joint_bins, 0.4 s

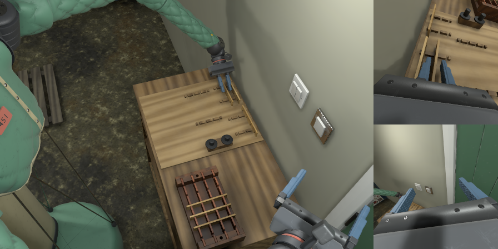R joints 44 33 -3 104 -100 66 -25, 879 -304 691, 65 75 -12, 76 -65 7, 110. L joints 72 53 -121 58 1 54 -124, 820 519 41, 24 -78 -57, -96 -29 0, 24. Torso joints 890. Camera 612 -566 1285, 1 58 -81, 100 -2 0

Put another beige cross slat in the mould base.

128 128 128 128 128 128 128 255 128 128 128 127 128 129 128 1 128
